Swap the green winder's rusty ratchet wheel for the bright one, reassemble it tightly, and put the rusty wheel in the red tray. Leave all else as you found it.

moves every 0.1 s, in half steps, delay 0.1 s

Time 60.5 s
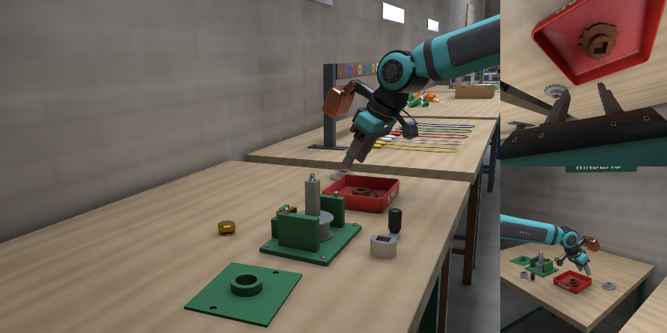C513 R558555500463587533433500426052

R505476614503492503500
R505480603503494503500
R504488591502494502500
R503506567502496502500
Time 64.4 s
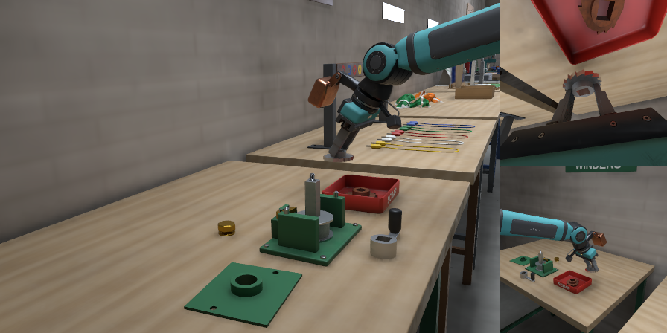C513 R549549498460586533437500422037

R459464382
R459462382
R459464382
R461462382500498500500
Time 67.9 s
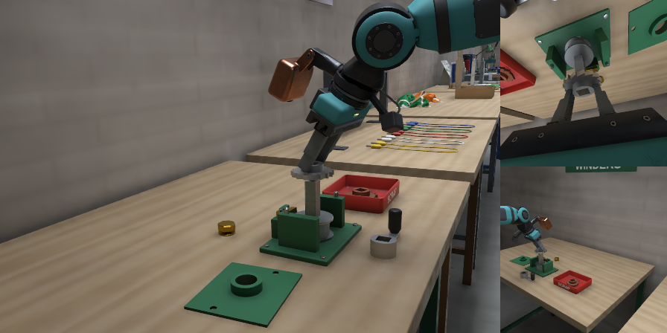C513 R523541427460586532439501421037

R502508498
R502508500
R502510500
R502510500
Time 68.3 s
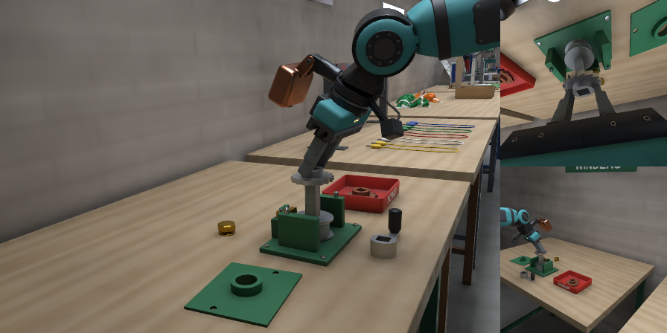C513 R523543427460586532439501421037

R502508500
hold
hold
hold
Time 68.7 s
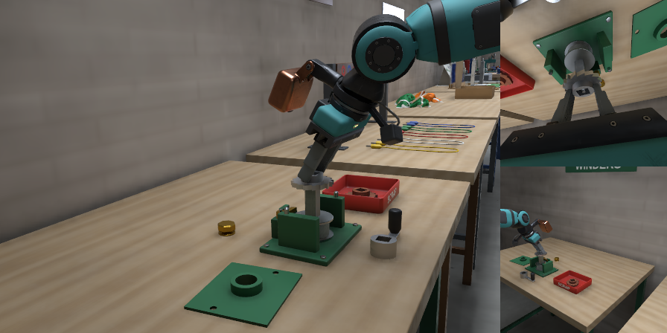C513 R523544427460586532439501421037

R502508500
R502520500
R502536500
R502544500
R502548500
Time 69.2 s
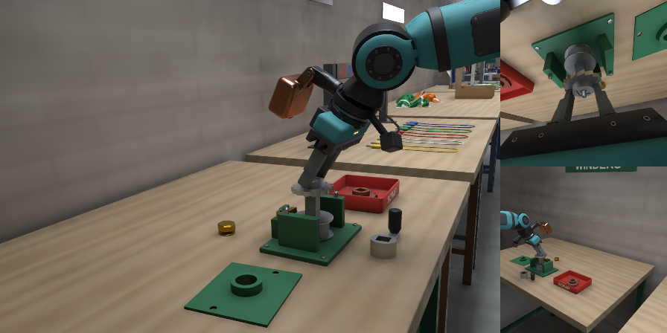C513 R523549427459586532439500421037

R502546500
R504534499
R503522497
R503508497
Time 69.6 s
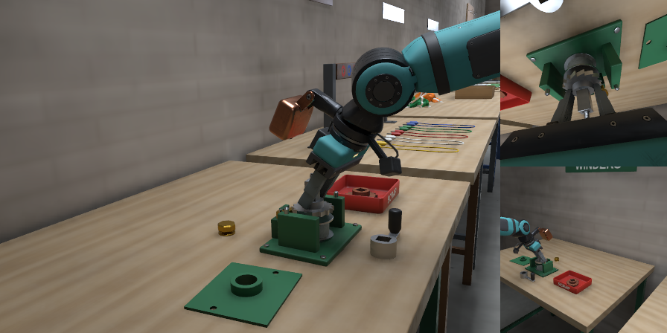C513 R523557427460586532439501421037

hold
R502498500
hold
hold
R502498500500500500521
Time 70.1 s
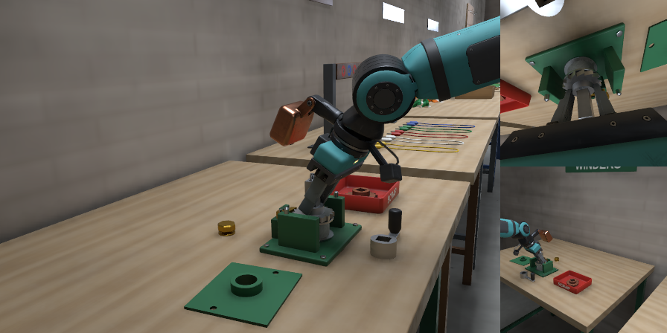C513 R523559427460586532439501421037

hold
hold
hold
R502488500
R502474500
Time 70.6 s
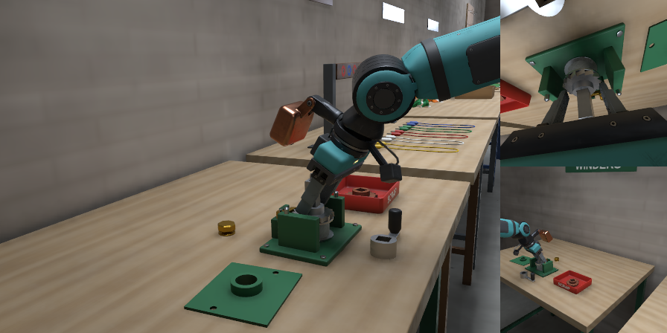C513 R523559427460586532439501421058

R502450500
R502424500
R496402491500496502500
R487390478500492500500
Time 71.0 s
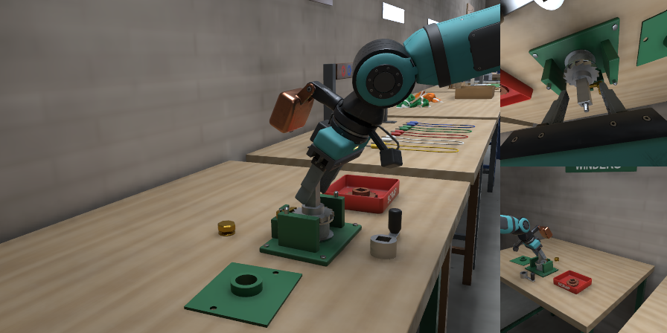C513 R523549427460586532439501421058

R469416456500484500500
R449464428500476500500
R432512407498470500500
R426536398498466500500
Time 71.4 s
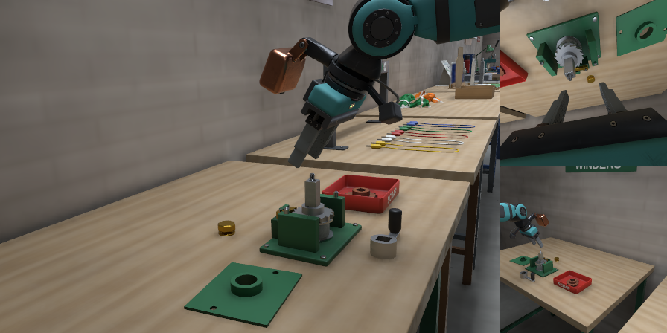C513 R516537417456586528448501415058

R427544395498464500500
R429546395500464500500
R432548398500466500500
R436546408498468500500
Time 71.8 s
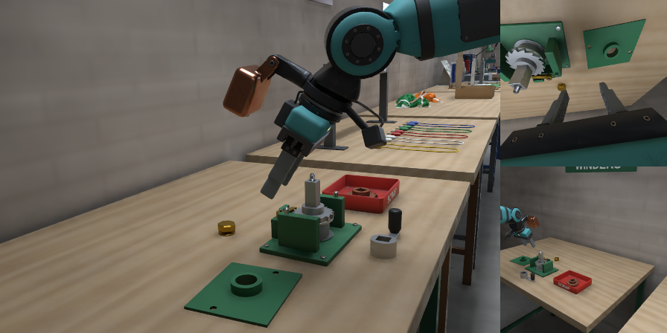C513 R503545399452586517468501405058

R450548425498474500500
R466550448498482500500
R481548471498490500500
R493536487
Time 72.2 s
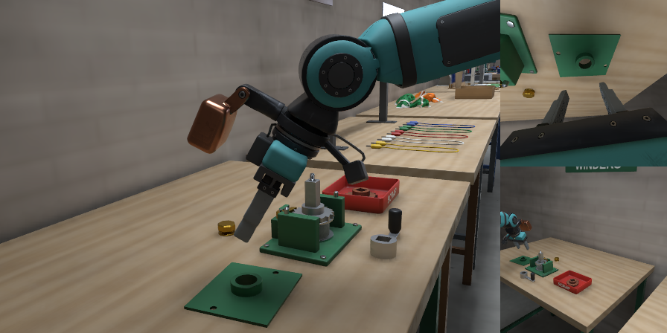C513 R494554386450586510482501402058

R499522496
hold
R502502500
hold
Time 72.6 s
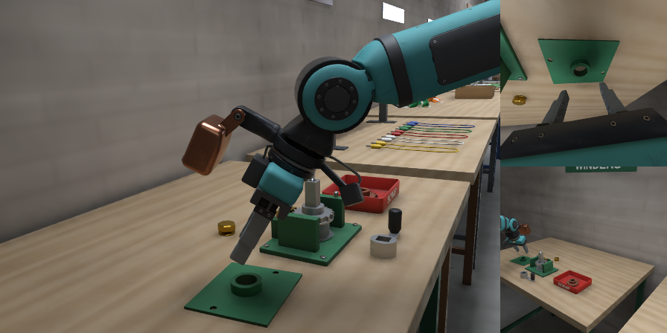C513 R493558385450586509483500401058

hold
hold
R502506500
R502518502
R500534502
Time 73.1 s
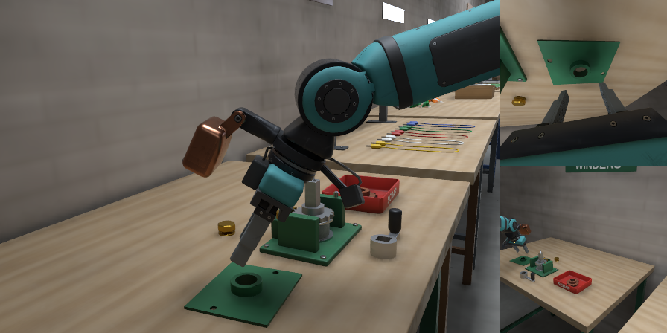C513 R493560385450586509483500401058

R500544502
R502546500
R502540500
R504530499
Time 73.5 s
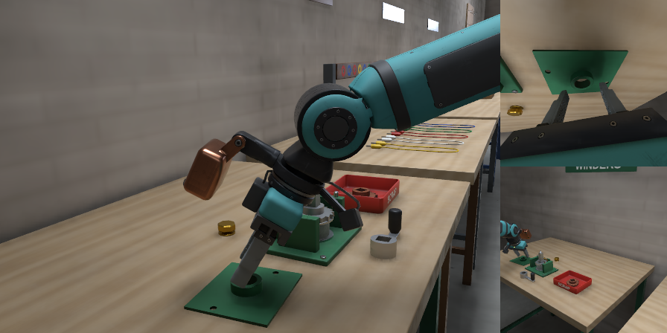C513 R493568385450586509483500401058

R502518500
R502508500
hold
hold
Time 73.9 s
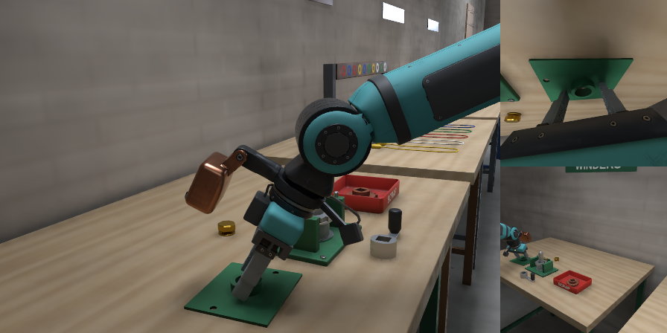C513 R493571385450586509483500401058

hold
R502498500500498500460
R502498500500498500460
R502498502500500500460
R502496502500500500460
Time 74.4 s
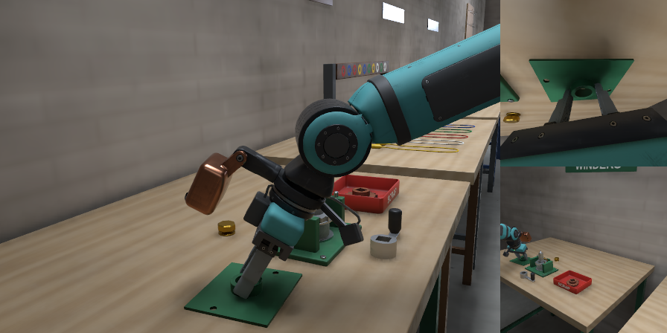C513 R493571385450586508484500401042

R502494500500500500490
R502482500500500500490
R502464502500500500490
R506438507500502500500
R511412514
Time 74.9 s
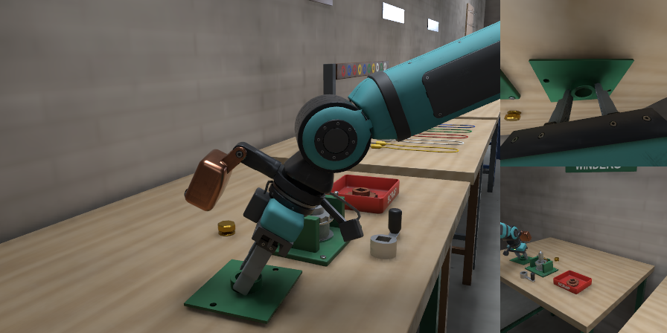C513 R493567385450586508484500401042

R523398530
R537394547500504502500
R550406567500506500500
R559416581500508500500
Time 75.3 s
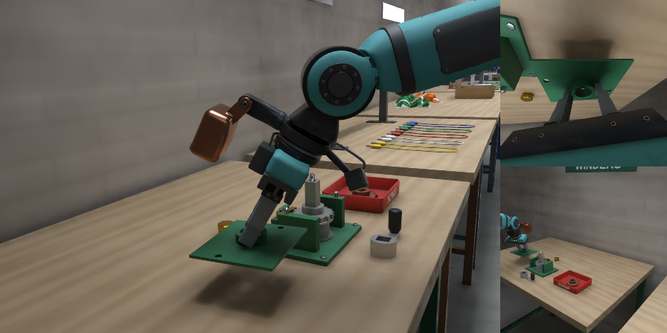C513 R498550392450586509482500402042

R565430588500508500500
R568436593500508500500
R570440593502508500500
R570444593502508500500
